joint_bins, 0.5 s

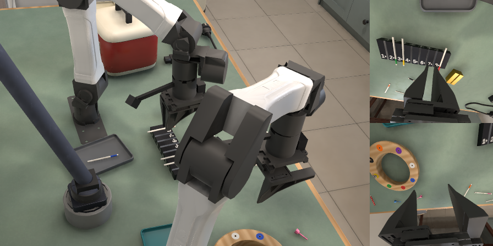R joints 31 16 88 76 91 32, 311 -124 113, 0 -1 -100, 1 100 -1, 75. L joints 36 -3 122 59 92 37, 229 154 56, 5 1 -100, -2 100 1, 14. Camera -84 -632 809, 31 68 -66, 93 -36 7

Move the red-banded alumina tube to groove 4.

128 128 128 128 128 128 255 109 117 149 117 128 109 48
